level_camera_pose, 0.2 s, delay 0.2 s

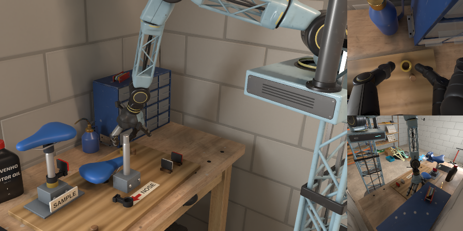R -199 716 1452, -28 92 27, 70 0 71, 51, tips 0 -38 176, 30 125 157, 0 36 178, -30 125 157. Camera 801, 1 38 93, 100 -3 0
R450679613472592527570500571051t500500500i500500500m500500500r500500500

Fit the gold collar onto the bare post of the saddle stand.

R451680613472592527570500571051
